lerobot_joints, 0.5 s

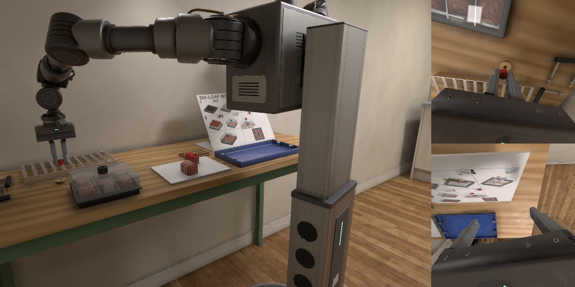R joints -29 128 23 115 -65 24 137, 429 -467 1162, 0 0 -100, 0 -100 0, 110. L joints 95 46 -122 61 -67 17 95, 579 531 970, 1 0 -100, 21 98 0, 17. Torso joints 835. Base. Camera -404 757 1237, 69 -68 -25, -71 -71 -2
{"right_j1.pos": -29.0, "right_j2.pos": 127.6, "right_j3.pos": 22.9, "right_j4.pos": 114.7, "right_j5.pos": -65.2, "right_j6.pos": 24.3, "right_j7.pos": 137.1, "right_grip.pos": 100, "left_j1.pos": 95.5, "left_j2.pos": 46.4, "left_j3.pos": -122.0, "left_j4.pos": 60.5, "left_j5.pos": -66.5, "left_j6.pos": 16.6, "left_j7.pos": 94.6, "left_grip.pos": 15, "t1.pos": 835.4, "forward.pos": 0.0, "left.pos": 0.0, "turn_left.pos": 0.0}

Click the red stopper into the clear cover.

{"right_j1.pos": -28.8, "right_j2.pos": 127.6, "right_j3.pos": 22.9, "right_j4.pos": 114.6, "right_j5.pos": -65.3, "right_j6.pos": 24.5, "right_j7.pos": 137.0, "right_grip.pos": 100, "left_j1.pos": 103.5, "left_j2.pos": 62.4, "left_j3.pos": -117.7, "left_j4.pos": 98.1, "left_j5.pos": -73.6, "left_j6.pos": 4.0, "left_j7.pos": 112.9, "left_grip.pos": 0, "t1.pos": 834.0, "forward.pos": 0.2, "left.pos": 0.0, "turn_left.pos": 0.0}
